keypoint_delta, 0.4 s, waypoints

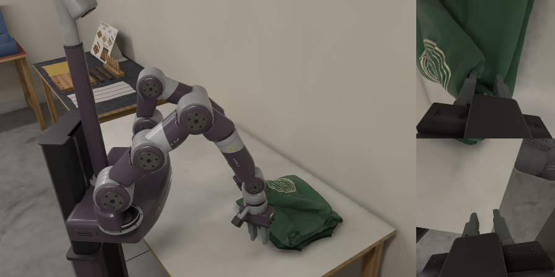R 106 922 965, 9 100 1, 84 -7 -54, 30. L 127 1048 1346, 34 93 12, -88 36 -31, 36. Base. Camera 1137, -3 50 87, 100 6 0

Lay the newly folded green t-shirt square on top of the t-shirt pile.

R500500500 L517518506500500502500500501 B500500500
